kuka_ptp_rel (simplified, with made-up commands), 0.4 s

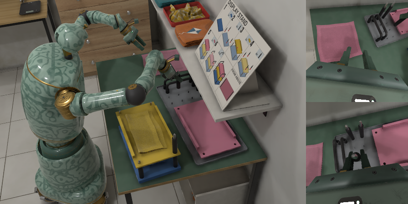R joints 123 21 -98 89 -138 82 -134, 712 -61 143, 62 6 -78, 9 -100 -1, 21. L joints 119 70 -82 127 100 -79 59, 575 242 186, 61 -28 -75, -42 -91 -1, 36. Torso joints 124. Base. Camera 347 -1391 1237, 12 73 -67, 97 -22 -7

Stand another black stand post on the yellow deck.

R: PTP_REL {A1 6.48, A2 7.54, A3 -0.03, A4 10.87, A5 1.00, A6 7.05, A7 2.10}
R: GRIP(0.0)
